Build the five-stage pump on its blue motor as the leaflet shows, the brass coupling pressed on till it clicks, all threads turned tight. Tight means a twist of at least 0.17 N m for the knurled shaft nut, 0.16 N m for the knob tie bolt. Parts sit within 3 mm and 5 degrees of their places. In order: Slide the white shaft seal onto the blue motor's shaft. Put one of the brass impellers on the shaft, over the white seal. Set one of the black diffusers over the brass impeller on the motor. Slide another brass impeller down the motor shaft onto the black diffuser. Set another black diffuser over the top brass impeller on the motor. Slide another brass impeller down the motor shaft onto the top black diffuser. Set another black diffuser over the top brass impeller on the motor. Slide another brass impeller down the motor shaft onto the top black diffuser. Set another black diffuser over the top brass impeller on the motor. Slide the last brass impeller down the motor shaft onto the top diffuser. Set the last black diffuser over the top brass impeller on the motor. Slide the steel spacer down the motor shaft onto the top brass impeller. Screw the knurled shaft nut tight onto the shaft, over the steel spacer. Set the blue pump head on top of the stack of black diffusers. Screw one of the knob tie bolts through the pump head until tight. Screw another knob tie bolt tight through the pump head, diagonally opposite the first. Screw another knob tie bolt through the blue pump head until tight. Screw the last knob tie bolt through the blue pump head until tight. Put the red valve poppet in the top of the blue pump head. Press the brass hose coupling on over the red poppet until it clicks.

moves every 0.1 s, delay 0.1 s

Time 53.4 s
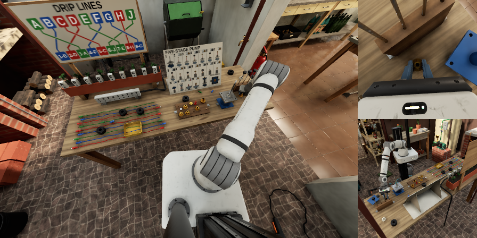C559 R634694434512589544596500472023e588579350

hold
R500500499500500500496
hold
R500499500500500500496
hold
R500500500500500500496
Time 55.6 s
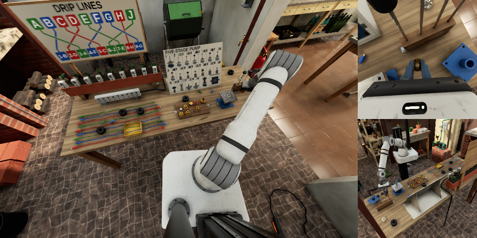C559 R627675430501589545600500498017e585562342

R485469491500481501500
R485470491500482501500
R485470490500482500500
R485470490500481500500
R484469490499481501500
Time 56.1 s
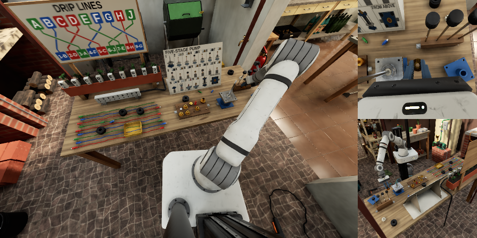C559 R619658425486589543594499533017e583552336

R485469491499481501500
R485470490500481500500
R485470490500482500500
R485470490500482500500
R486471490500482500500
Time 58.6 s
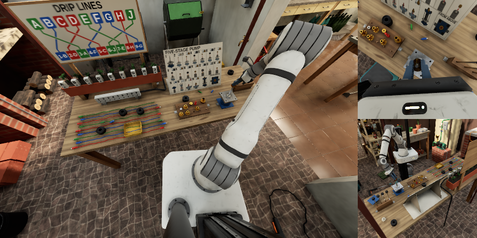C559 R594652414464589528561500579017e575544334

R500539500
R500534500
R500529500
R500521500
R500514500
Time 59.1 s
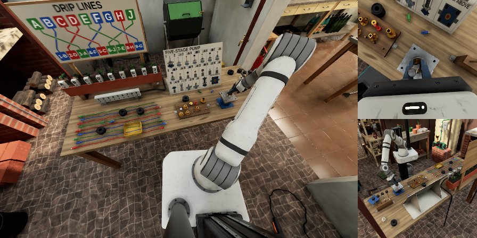C559 R594669414464589528561500579017e579553339

R500506500
hold
hold
R500500500500500500540
R500500500500500500540
R500500500500500500540
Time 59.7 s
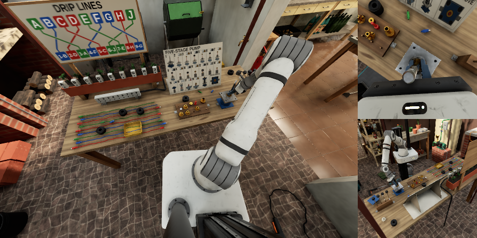C559 R594671414464589528561500579019e579554340

R500500500500500500540
R500500499500500500540
R500500499500500500532
hold
hold
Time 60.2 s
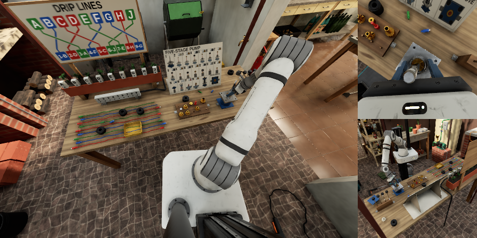C559 R594671414464589528561500579060e579554340

hold
hold
R500495500
R500486500
R500474500
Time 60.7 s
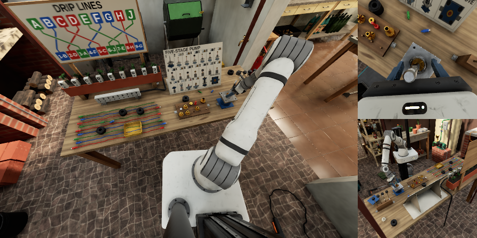C559 R594669414464589528561500579074e579552339

R500462500
R498454500
R494451500
R482461501500501500500
R465479504500502500500
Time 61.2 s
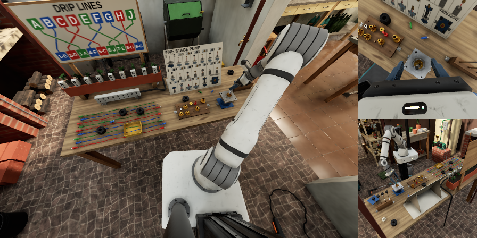C559 R593649414464589528561500579074e574543333

R452496505499502500500
R449507506500502500500
R450512506500503500500
R451514505500503500500
R451517505500502501500
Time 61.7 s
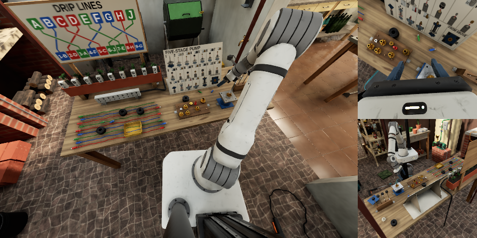C559 R566648417466589529565500576074e559536332

R452519505500502501500
R453521505500503500500
R453521505
R454523505500502500500
R455525505500503500500
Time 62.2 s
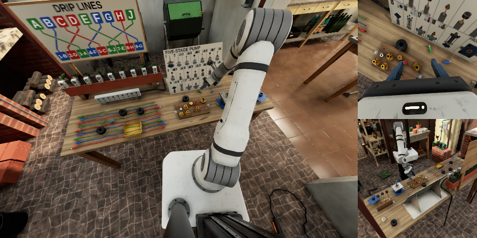C559 R540659420467589531568500573074e547539339

R456527505501503500500
R457528505501502501500
R462530504500502501500
R467533504500502500500
R474530503500502500500
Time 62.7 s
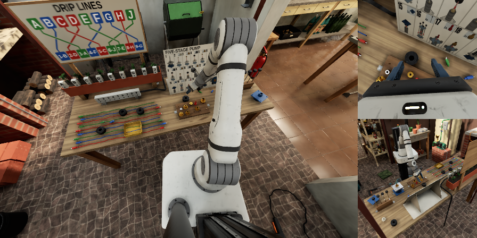C559 R517675422468589532572500570074e535548349

R485523502
R494514501501501500500
hold
R500501499
hold
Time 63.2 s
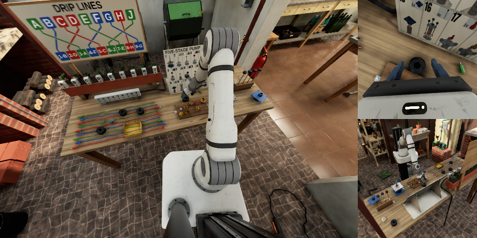C559 R511684422469589533573500568074e532552352

hold
R500499500500497500500
R499499499500493500500
R499499499499489500500
R499499499499485500500
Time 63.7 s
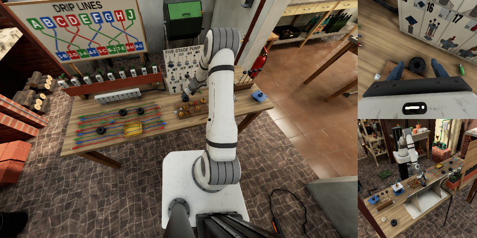C559 R511684422467589531568500573074e533553353

R499500499500483501500
R498500498500482501500
R499500499500482500500
R499500499500481500500
R499500499500481500500
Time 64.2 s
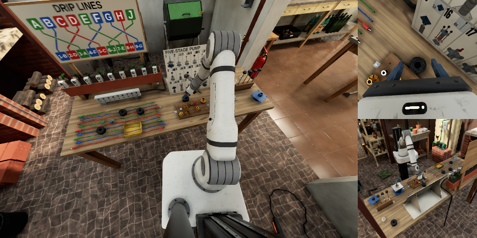C559 R511684422459589518541500591074e536557355

R499499499500482500500
R499499499500482500500
R499500499500482500500
R499500498500482500500
R500500498500482500500
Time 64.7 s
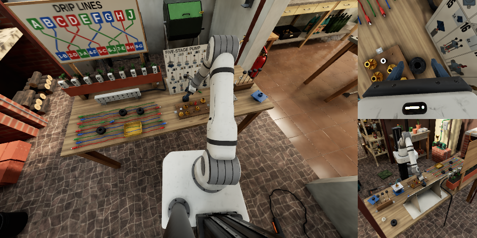C559 R510684421455589503507500600074e537561358

R500499499500482501500
R500500499500482501500
R500500499500482500500
R500499499500482500500
R500500499500482500500
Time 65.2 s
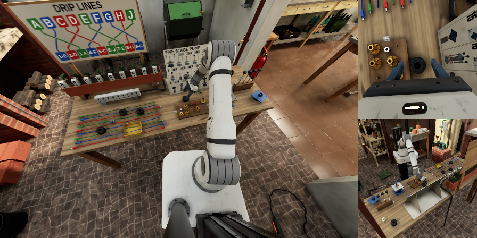C559 R510684420456589488473500596074e536566361

R500500499500482500500
R500500498500482500500
R501500499500482500500
R501500499500481500500
R501500499500481500500
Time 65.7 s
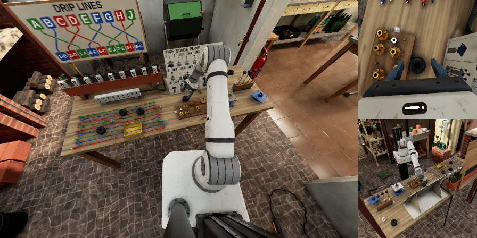C559 R510684420463589473442500581074e534572364

R501499499500482500500
R501499499500482500500
R501500499500482500500
R501500500500482500500
R502500500500482500500
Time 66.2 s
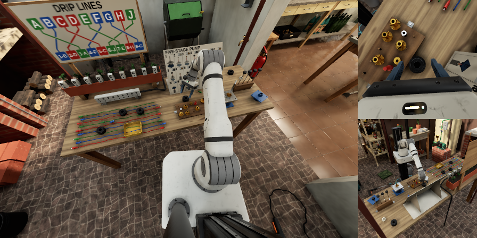C559 R511684419474589462417500556074e530577366

R501500500500482500500
R501500500500482500500
R502500500500482500500
R502500500500482500500
R501499500500482500500
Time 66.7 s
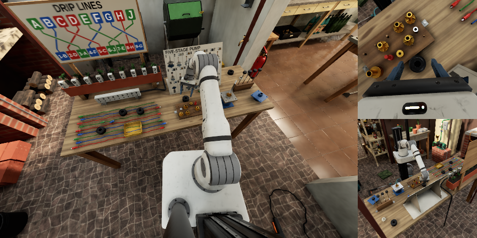C559 R512684419488589456403500525074e526582367

R501499500500482500500
R502500500500484500500
R502500500500488500500
R501500500500492500500
hold
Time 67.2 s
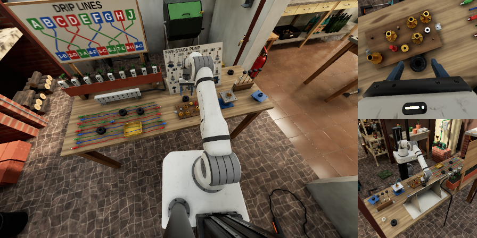C559 R513684420501589454400499497074e523583367

hold
hold
R500507500
R499514500
R499520500
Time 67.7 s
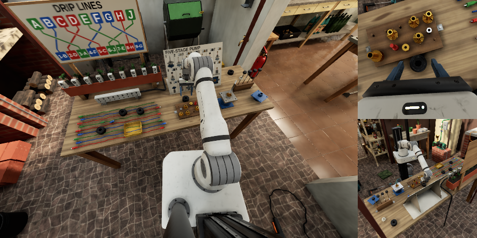C559 R513686420502589454400499495074e523586368

R499522500
R499518500
R500513500
R500506500
hold
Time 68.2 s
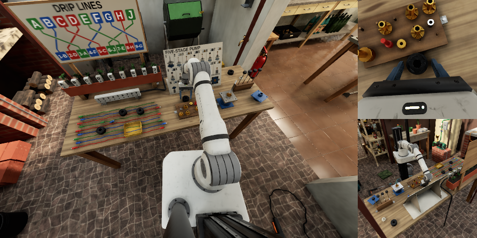C559 R512695420502589454400499495074e523592369

hold
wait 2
R500500500500500500495
hold
R500500499500500500495
R500499499500500500495
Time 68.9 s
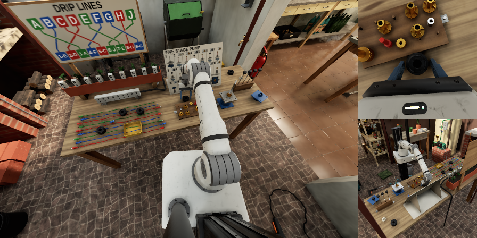C559 R512695420502589454400499495068e522592369

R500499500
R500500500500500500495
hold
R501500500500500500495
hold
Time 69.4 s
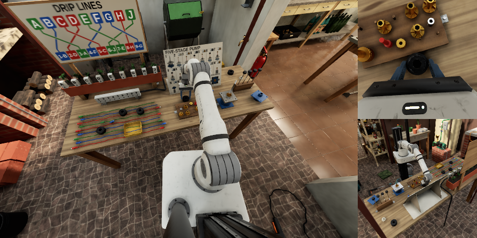C559 R512695420502589454400499495056e523592369

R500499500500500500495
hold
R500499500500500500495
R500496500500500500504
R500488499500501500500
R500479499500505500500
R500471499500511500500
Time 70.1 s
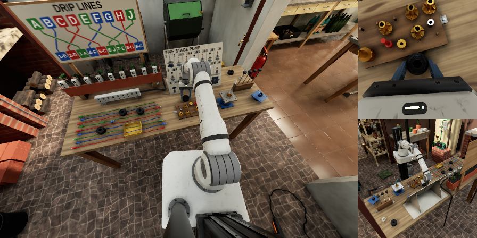C559 R512692419501589454400500497056e523588368

R500466500500515500500
R500463500500517500504
R501462500500518500504
R502462499500519500500
R503462499500519500500
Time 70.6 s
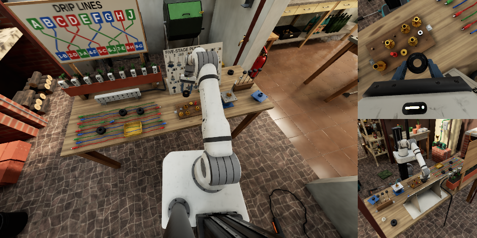C559 R513673420488589457404500526055e528573363

R505462499499518500500
R507463499499518500500
R509464499500518500500
R511464499500518500500
R513464499500518500500
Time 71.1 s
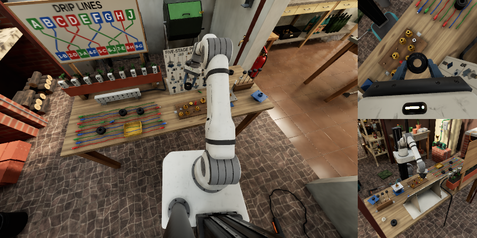C559 R516653419474589463419500558055e535558356

R516466499500519500500
R518468498500518500500
R521470498499518500500
R524472498499518500500
R527475497500518500500
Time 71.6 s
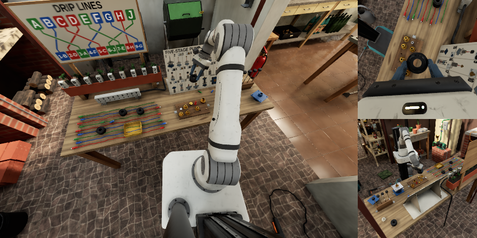C559 R526635419463589474444500583055e543546347

R529478497500518500500
R531481497500518500500
R534485497500518500500
R535488497500518500500
R536492496500518500500
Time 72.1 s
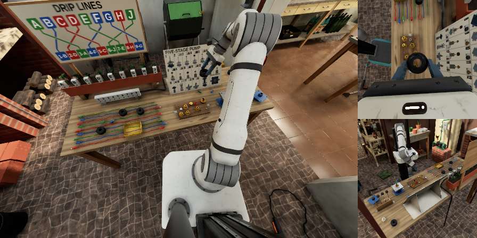C559 R543625418456589489475500597055e551539338

R537495497500518500500
R537498496500518499500
R537501496500518499500
R537503496500519500500
R537505497500519500500
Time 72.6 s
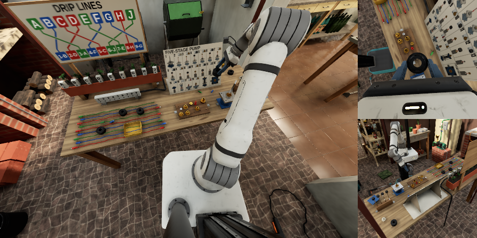C559 R563623416455589504509500600055e560536332

R537507497500518500500
R537509497500518499500
R537511497500518499500
R536512496500518500500
R533512496500517500500
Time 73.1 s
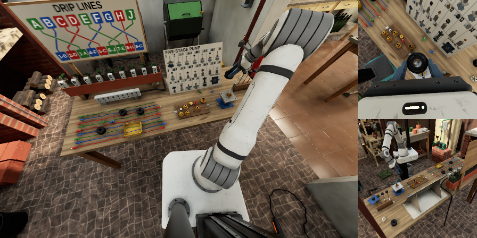C559 R584628414459589519543500590055e568536328

R527511498500514499500
R519508498500510499500
R511505499500506500500
R505501499
R501500500
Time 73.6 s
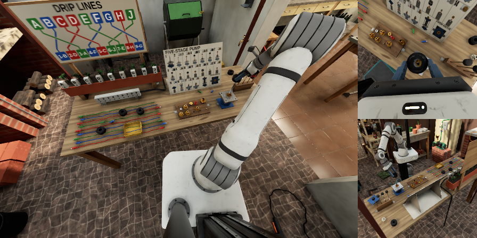C559 R595633413463589527560500580055e572537327

hold
hold
R500507499
R500515499
R500525499
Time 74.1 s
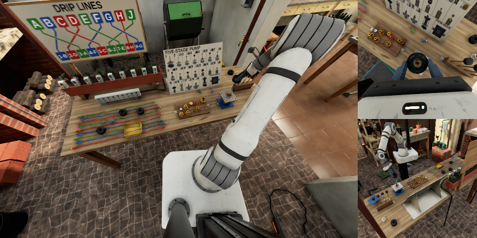C559 R595636413463589527560500580055e572538328

R501533500
R500537500
R500539499
R500539499
R501537500
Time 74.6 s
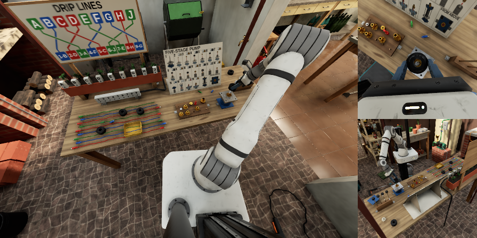C559 R595656413463589527560500580055e577546335

R500532500
R500527500
R500520500
R500513500
R500506499
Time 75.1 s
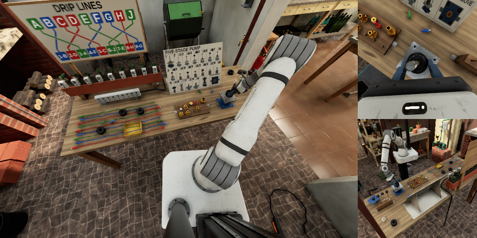C559 R595669413463589527560500580055e579552339

hold
hold
hold
R500500500500500500512
hold
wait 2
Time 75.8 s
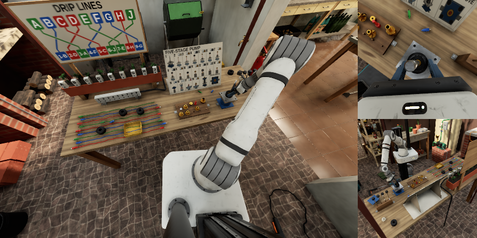C559 R595670413464589527560500580065e580553339

hold
hold
R500496499
R501489497
R504484487
R507483473500501500500
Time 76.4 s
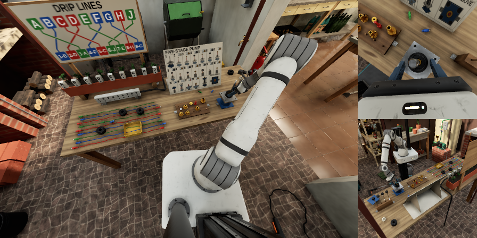C559 R596666410464589527560500580067e579550337

R502486463
R489491458
R476498460
R465505467
R458510476500501500500
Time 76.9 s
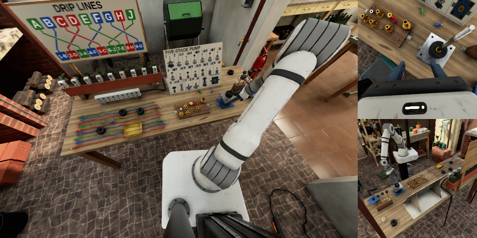C559 R590662392464589528561500579067e577540327

R454513483
R453515488
R452516492
R452517497
R452517500500501500500
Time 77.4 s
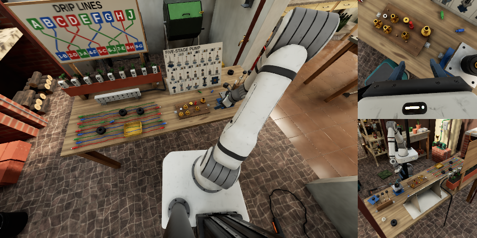C559 R562671384464589528561500579067e564535329

R453517505
R454516509
R457515515
R462513521500501501500
R471508523
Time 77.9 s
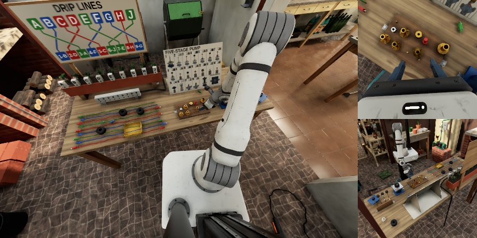C559 R538680390465589528563500578067e552540340

R483504520
R492501513
hold
hold
R501499500
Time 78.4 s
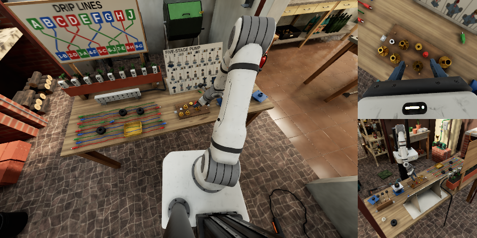C559 R533681396464589528563500578067e548543343

hold
R501503500500500500465
R502509498
R502515497
R501519497
R501518498
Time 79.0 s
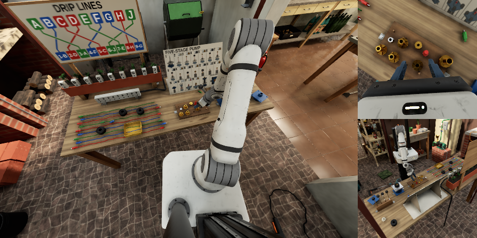C559 R534686395464589528563500578050e549547346

R501513499
R500507500
R500503499
hold
hold
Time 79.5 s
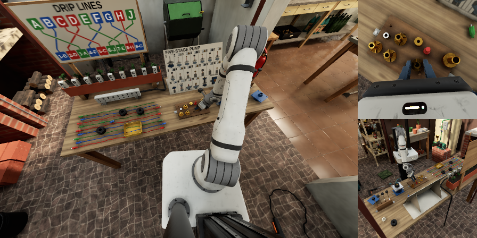C559 R534691395464589528563500578032e550550349

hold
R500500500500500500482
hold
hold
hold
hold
